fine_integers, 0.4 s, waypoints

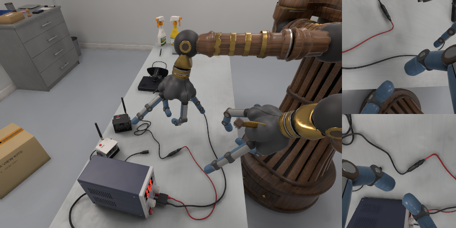R 792 -215 144, 26 0 -97, 13 99 4, 23, tips 0 -21 163, 146 0 158, 0 21 163, -146 0 158. L 713 6 199, 7 -67 -74, 24 -71 67, 30, tips 0 24 163, 146 0 158, 0 -25 163, -144 0 160. Camera 1087 236 654, -41 -62 -67, -82 57 -4
79151,-21487,14393,1962,28766,310,2314,0,-2140,16257,14559,32,15793,-10,2135,16283,-14582,-9,15762,71304,605,19858,23768,3216,-357,2974,0,2449,16293,14574,1,15765,-15,-2484,16261,-14372,-25,15966

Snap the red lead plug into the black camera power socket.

done
